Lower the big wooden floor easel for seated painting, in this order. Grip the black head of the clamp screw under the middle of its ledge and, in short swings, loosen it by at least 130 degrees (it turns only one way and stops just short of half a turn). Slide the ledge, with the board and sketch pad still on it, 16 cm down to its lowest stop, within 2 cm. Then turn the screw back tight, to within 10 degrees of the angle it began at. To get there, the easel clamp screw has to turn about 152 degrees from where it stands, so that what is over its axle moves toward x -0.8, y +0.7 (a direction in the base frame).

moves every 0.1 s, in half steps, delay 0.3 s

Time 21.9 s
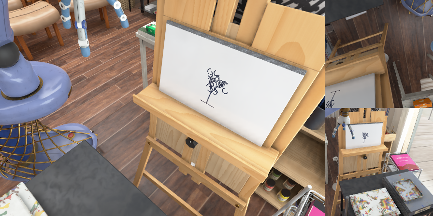C547 R457563370500600499498501600142t500418647i571541647m429541647e392539402

hold
R500500500497502492500t500506500i495497500m505497500
R499500501495506479500t500512500i490494500m510494500
R497498503491510468500i490494500m510494500
R501500501488512460500t500509499i491495499m509495499
R506500500488514454500t500506500i491495500m509495500
R510500498487514451500t500505500i490495500m510495500
R517502493486514450500t500506500i490494500m510494500
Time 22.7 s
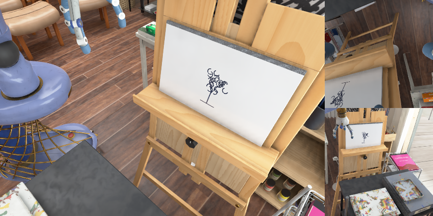C547 R457564370517598494504506600124t500430647i561535647m439535647e382533407

R521506489484514448500t500507500i490494500m510494500
R523508486486514450500t500508500i490494500m510494500
R526508483486514453500t500508500i490494500m510494500
R528510477489514458500t500508500i490494500m510494500
R528512477491512462500t500508500i490494500m510494500
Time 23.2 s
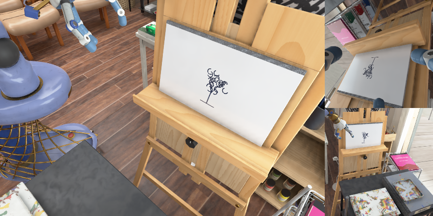C547 R463565368556580478520513597096t500439647i547527647m453527647e359527420

R520510483491508474500t500509500i496497500m505498500
Rt500509500i495497500m505497500
Rt500512500
Rt500503500i495497499m505497499
Rt500501500i499500500m501499500
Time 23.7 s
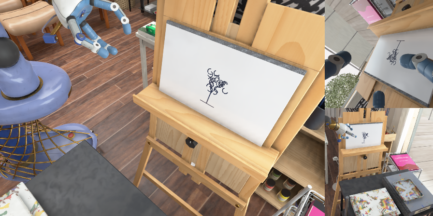C547 R470567363575556465533513593069t500452647i535520647m466520647e352526424

Rt500504500
R501500496501500499500t500510498i491495497m509495497
R506508481503506497500t500518495i480488492m520489492
R516522458507512493500t500501500i501500500m500501500
R526540435508520488500m492505503
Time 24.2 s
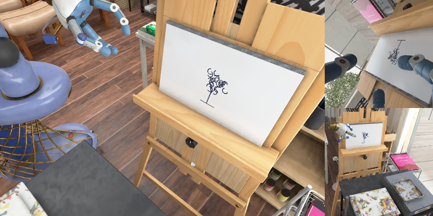C547 R470567363575556465534513593059t500460647i532518647m469518647e352526424

R532556416509528484500i512507504m487507504
R534570405509532481500e573510463
R536578400503534479500
R536576406494532476500
R533562415487528475500e609534501
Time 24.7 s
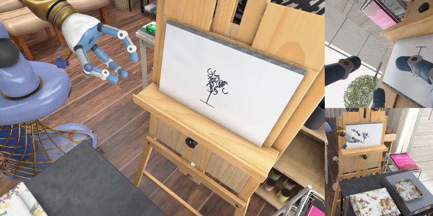C547 R476576346574551456550502586054t500464646i530517646m470518646e361527418

R533542433480520471500e616542523
R539514465473508470500e610548545
R542488492470498471500e598552555
R545468519472490472500e581552562
R545456537473484476500e567550566
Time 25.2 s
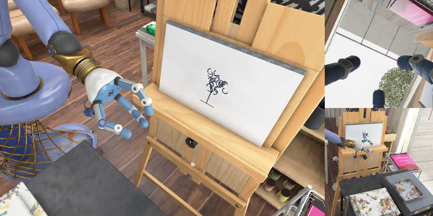C547 R485592324571530436568495573056t500464646i531518646m468518646e388534415

R541454547476482481500e550544561
R531462546482484484500e535534548
R519474533488488489500e522524530
R509486516e512514516
Re504506504
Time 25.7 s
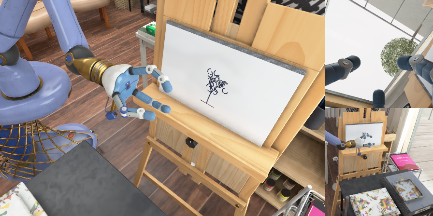C547 R497582331581500442558499581056t500464646i531518646m468518646e407546430

hold
hold
hold
R500502500
R500508500e501510499
R500518500e500518500
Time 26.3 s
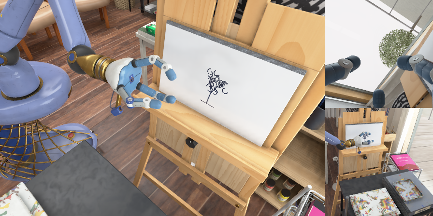C547 R499579335584495445555500584056t500464646i531518646m468518646e410549434

R500526500e500526500
R500532500e500534500
R500538500e500540500
R500546500e503544500
R500550500e506546500
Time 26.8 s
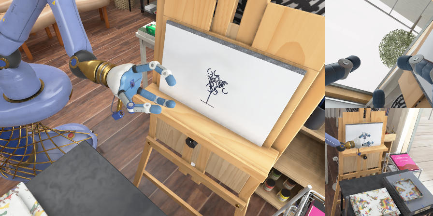C547 R499584334584495445555500584056t500464646i531518646m468518646e410553434

R500546500e503544500
R500544500e501544499
R500542500e500542500
R500542500e500540500
R499538501e500540500
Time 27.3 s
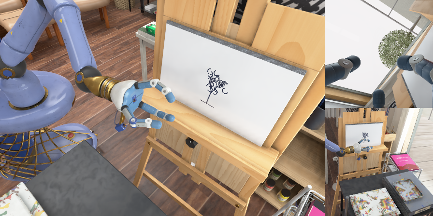C547 R499595335584495445555501584056t500464646i531518646m468518646e411565434

R500540500e500540500
R500540500e500540500
R500538500e499540499
R500540500e500542500
R500540500e500542500
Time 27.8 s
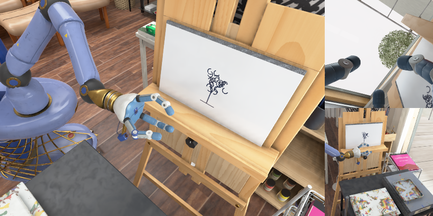C547 R499607335584495445555501584056t500464646i531518646m468518646e411576434

R500542500e500542500
R500540500e499540499
R500542500e501542499
R500540500e500542500
R500540500e500542500
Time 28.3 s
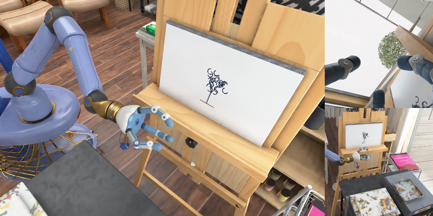C547 R499618335584495445555500584056t500464646i531518646m468518646e411587434

R500538500e499540499
R500540500e500540500
R500540500e500540500
R500540500e500540500
R499538499e500540500
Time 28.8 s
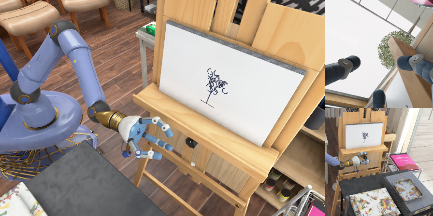C547 R499630335584495445555500584056t500464646i531518646m468518646e410599434

R500540500e500540500
R500542500e500540500
R500540500e500540500
R500538500e500540500
R500538500e500540500
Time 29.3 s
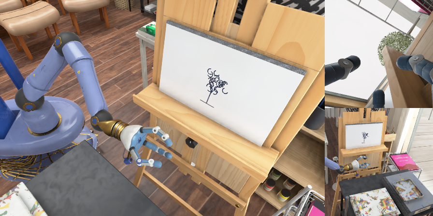C547 R499641335584495445555500584056t500464646i531518646m468518646e411610434

R500536500e499538499
R499530501e496536499
R499524501e494530500
R500516500e497520500
Re501508499
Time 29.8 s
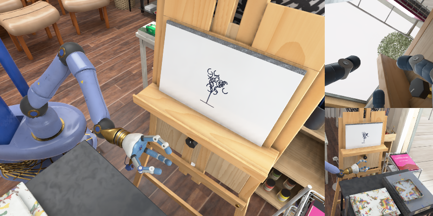C547 R499652335584495445555500584056t500464646i531518646m468518646e410621434

hold
hold
hold
hold
R513494512500496500500
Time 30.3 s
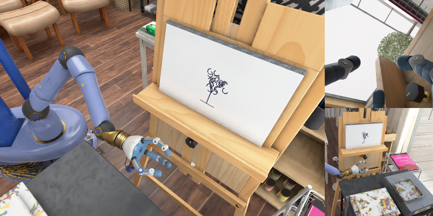C547 R499654335584495445555500584056t500464646i531518646m468518646e410625434

R528486525500490500500
R540480536500484500500
R550478540499480501500
R553478537497480500500
R548482530500480500500
R541488520500482500500
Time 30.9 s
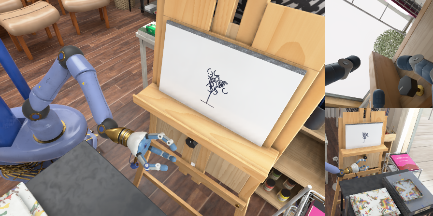C547 R504652340587495451549500587056t500464646i531518646m468518646e409624433

R530490511500486500500t500503500i498499500m502499500
R522496506500492500500t500508500i493496500m507496500
R516498503t500512500i490494500m510494500
Rt500512500i490494500m510494500
Rt500511500i501501500m510494500
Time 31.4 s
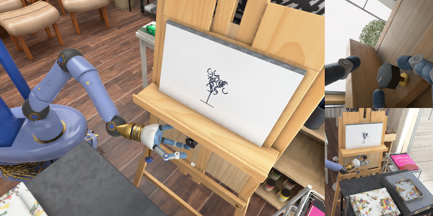C547 R517648347594495466534502594056t500464646i531518646m468518646e410625429

Rt500503498i492497497m508497497
Rt500509494i480490490m518490490
Rt500516489i468484482m529484481
R500500497t500518490i466483480m531483480
R497500495494500492500t500511494m531486481
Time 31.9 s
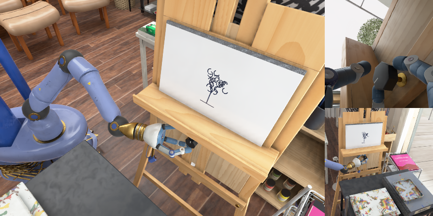C547 R519647348594495467533502594037t500479647i527514647m475513648e411625428

R497502492486500482500t500503499i468488482
R497502492480502474500
R495504490474502469500
R495504490470502462500
R497504489468502458500
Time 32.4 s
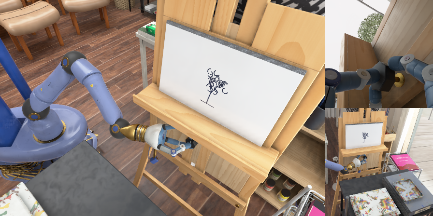C547 R520648348594488469532504595023t500493638i525508645m476508645e414628429

R497504489468502455500m532489482
R497502489468502455500
R495502488469504459500
R495502488472502462500
R494502489477502469500m532489481
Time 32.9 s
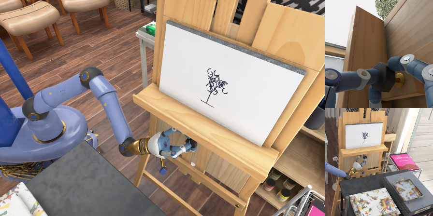C547 R520648349586455476535517592023t500493638i524508645m476508645e427647426

R494500489481502473500i475489487m526489486
R494500489488502481500t500501500i489496497m511496496
R492498491t500499500i500500501m500499500
R493496493509502511500t500498500i501500500m499500499
R496494499523500528500t500497500i501501499m499500499
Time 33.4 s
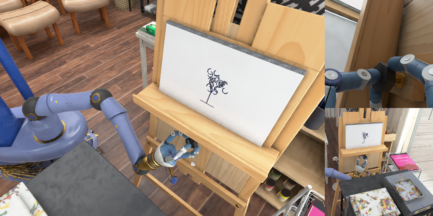C547 R520648348565424492543528586023t500494638i524508644m475508646e434666414

R497492503535500545500t500497500i502501499m499501499
R497492506543500554500t500492502i504504500m497503500
R498492509547500558500t500481506i508509501m493508501
R499494504547500558500t500487509i500507502m502505502
R496492499541500553500t500495507i500505501m509500501
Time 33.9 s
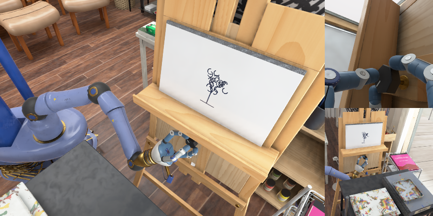C547 R519648347573433485541525588027t500492638i526509645m473509645e431655421

R496494499534500543500t500505504i500503501
R499494499520500526500t500503500i501501500m512494499
Ri497498499m504498498
Rt500507496i486492496m513493494
R500502500t500517491i475485489m524487486
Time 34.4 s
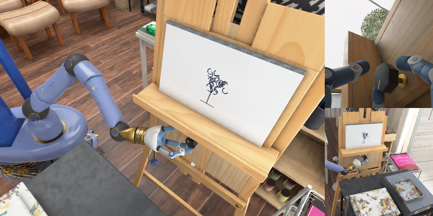C547 R519648347594489468533503594041t500478647i530517646m474514647e413628429

Rt500523487i468482482m532483479
hold
R497502495493500493500t500508495m532487480
R497504495485500484500t500506496
R497504495480502474500i470487484
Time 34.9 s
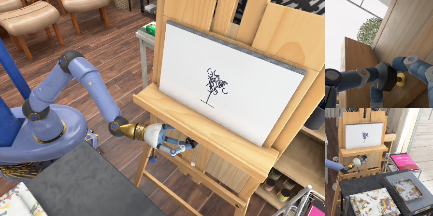C547 R519647348594495468532501595026t500491641i526512645m477509646e411626428

R497506495476502467500m533488480
R498506493470502462500
R497506492468502458500
R497506492466502457500
R498506490466502457500
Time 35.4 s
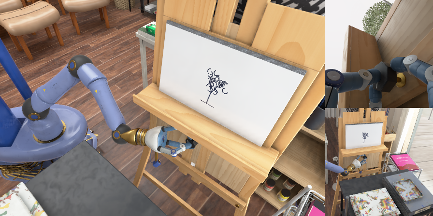C547 R520647348592475470533509594022t500495639i525511644m477507645e419634430

R498504490469502459500
R498504490472502462500t500506497m533488480
R495504490477502466500
R495502490481502473500t500505498i476490489m527489485
R495502490488502484500t500502499i490496497m511496496
